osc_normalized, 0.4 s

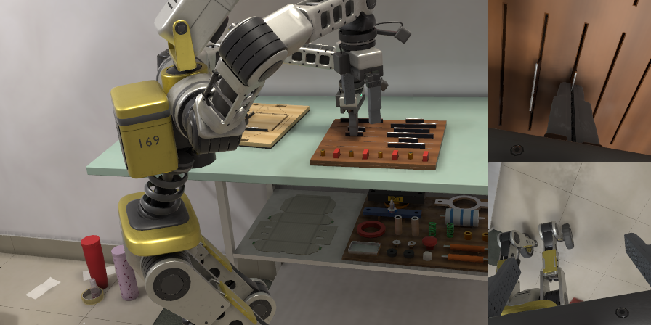R 330 -280 327, 0 0 -100, 0 -100 0, 110. L 532 274 34, -1 1 -100, -57 -82 0, 1. Base. Camera -159 -1466 811, 18 89 -41, 96 -25 -12

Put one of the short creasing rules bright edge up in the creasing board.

[0.000, 0.000, 0.000, 0.000, 0.000, 0.000, -1.00, 0.001, 0.001, 0.056, 0.000, 0.000, 0.000, 1.00, 0.000, 0.000, 0.000]
